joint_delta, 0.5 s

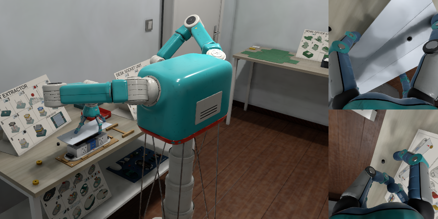R joints 110 56 -123 122 97 -48 95, 376 -223 146, 0 0 -100, 94 -33 0, 0, tips 0 18 98, 33 0 123, 0 19 87, -33 0 123. L joints 69 58 -79 115 -103 79 -11, 401 230 104, 2 4 -100, 11 -99 -4, 126, tips 0 92 111, 58 0 123, 0 -98 107, -57 0 123. Torso joints 490. Base. Camera -849 1152 912, 59 -70 -41, -75 -66 4

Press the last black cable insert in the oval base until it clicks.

R500499501498502499500500t500504491i500500500m500500504r500500500 L495503498520491501517500t500500500i488500501m500500500r512500501 B500500500
